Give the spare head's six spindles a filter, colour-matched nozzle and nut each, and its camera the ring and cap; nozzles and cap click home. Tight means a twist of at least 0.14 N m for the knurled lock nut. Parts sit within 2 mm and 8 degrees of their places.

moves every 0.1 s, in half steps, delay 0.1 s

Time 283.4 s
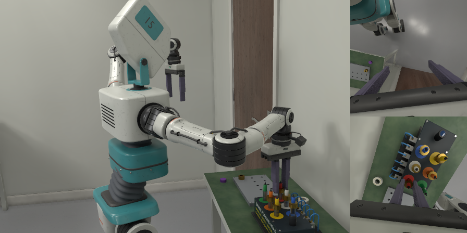C514 R584641531500600501403500476025e532581476 L498582683500600500455500589128e426525704

R502500498500602500510
R502500498500564500500
R502500498500524500500
hold
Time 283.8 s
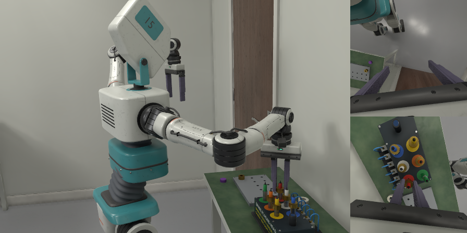C514 R584641531500600500410500543025e532581477 L498582683500600500455500589128e426525704

hold
hold
R500500500500492500500
R500500500500454500500
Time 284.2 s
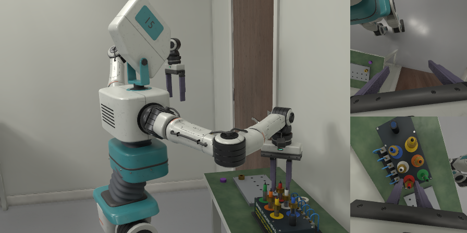C514 R584641530500600500411500545035e532581477 L498582683500600500455500589128e426525704

R500500500500412500500
R498500500500394500500
R500500500500390500500
R500500500500390500500
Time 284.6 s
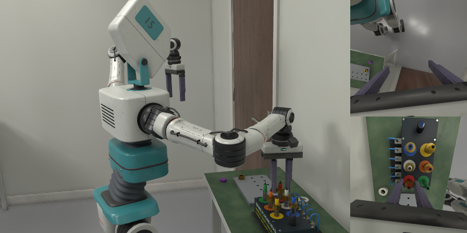C514 R584641530500600500400500492035e532581477 L498582683500600500455500589128e426525704

R500500500500390500500
R500500500500390498500e500490498
R500500500500390498500
R500500500500390500500
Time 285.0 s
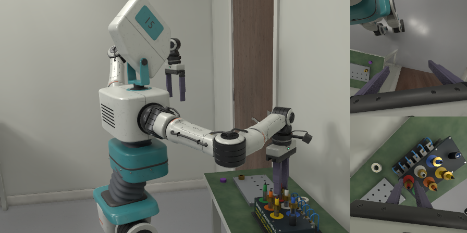C514 R584641530500600500438500421035e532580477 L498582683500600500455500589128e426525704

R500502500500388500500
R500500500500388500500
R500500500500390500500
R500500500500390500500
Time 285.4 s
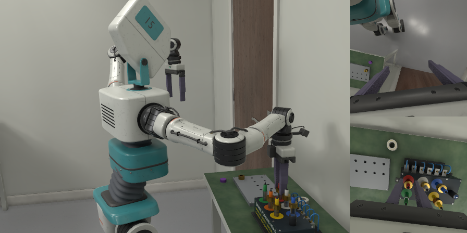C514 R584641530500600500517500401035e532580477 L498582683500600500455500589128e426525704

R500500500500390500500
R500500500500390500500
R500500500500390500500
R500500500500390500500
